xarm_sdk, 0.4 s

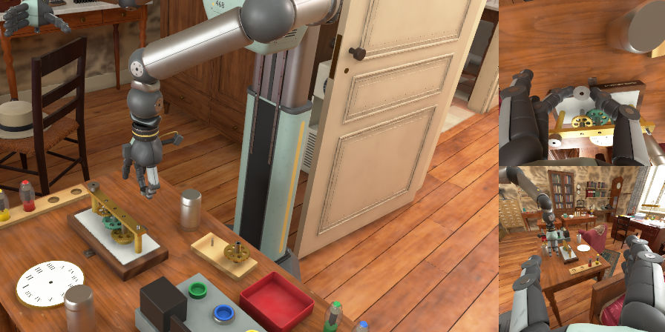R 536 -347 357, 41 91 -7, 91 -40 8, 126, tips 0 -75 145, 23 74 147, 0 74 147, -23 74 147. L 529 152 99, -1 -1 -100, 21 98 -1, 21, tips 0 20 144, 23 -79 145, 0 -18 146, -23 -77 146. Base. Camera 1090 978 791, -64 -57 -52, -71 70 10
right.set_servo_cartesian([535.5, -347.0, 356.8, 129.8, -83.8, 116.2])
right.set_gripper_position(850)
right.move_thumb(0.0, -75.3, 145.1)
right.move_index(23.0, 73.6, 146.7)
right.move_middle(0.0, 73.6, 146.7)
right.move_ring(-23.0, 73.6, 146.7)
left.set_servo_cartesian([529.3, 152.1, 99.4, -179.5, -0.2, 168.1])
left.set_gripper_position(141)
left.move_thumb(0.0, 20.1, 144.3)
left.move_index(23.0, -79.3, 144.9)
left.move_middle(0.0, -18.4, 146.2)
left.move_ring(-23.0, -77.5, 145.5)
base.move(0.0, 0.0, 0.0)

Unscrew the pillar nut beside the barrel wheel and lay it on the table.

right.set_servo_cartesian([535.8, -346.9, 357.5, 129.9, -83.7, 116.1])
left.set_servo_cartesian([501.1, 119.4, 51.7, -179.2, 0.2, 121.8])
left.set_gripper_position(43)
left.move_thumb(0.0, 3.0, 137.6)
left.move_index(23.0, -79.9, 144.5)
left.move_middle(0.0, 7.6, 134.9)
left.move_ring(-23.0, -77.4, 145.6)
base.move(0.1, -0.2, 0.0)
